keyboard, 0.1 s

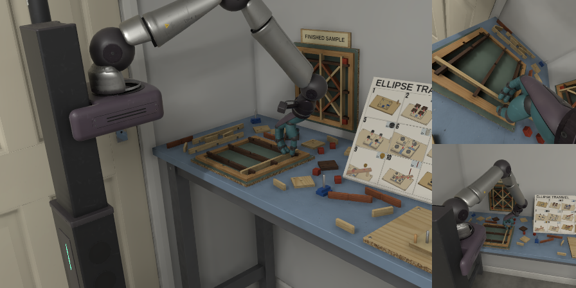R 178 587 1467, 4 100 -6, -59 8 81, 14, tips 15 31 125, 24 59 124, 6 61 125, -10 40 66, -22 39 60. Base. Camera 1508, -3 35 94, 100 8 0

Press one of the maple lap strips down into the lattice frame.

> a1 r5 z4
